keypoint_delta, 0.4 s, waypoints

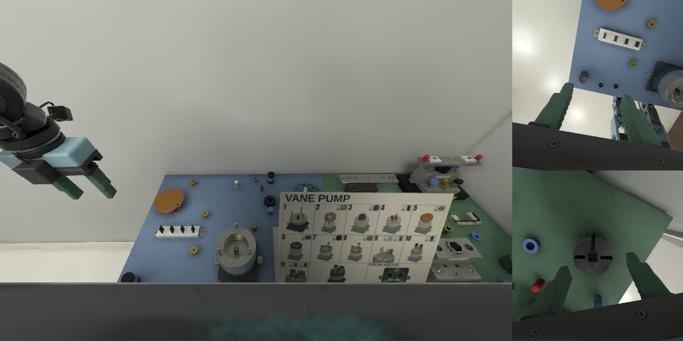R 794 551 173, 8 100 6, 63 0 -78, 70. L -337 301 231, 1 100 0, 100 -1 3, 60. Base. Head 0 46. Camera 622, 0 72 70, 100 0 0

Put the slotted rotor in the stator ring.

R499500502 L500500500 B500500500
